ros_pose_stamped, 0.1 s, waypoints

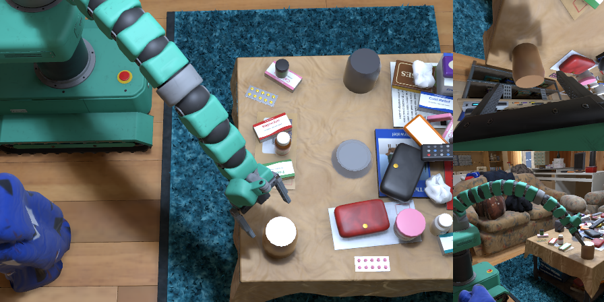R 620 -617 124, 40 -42 -81, 72 69 0, 110. Camera 564 -1080 1633, -3 38 -92, 100 -1 -3
pose: {position: {x: 0.6197, y: -0.6170, z: 0.1240}, orientation: {x: 0.374, y: 0.876, z: -0.120, w: 0.282}}
gripper: {position: 0.1100}

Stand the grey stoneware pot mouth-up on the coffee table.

pose: {position: {x: 0.6271, y: -0.6253, z: 0.1109}, orientation: {x: 0.371, y: 0.878, z: -0.116, w: 0.278}}
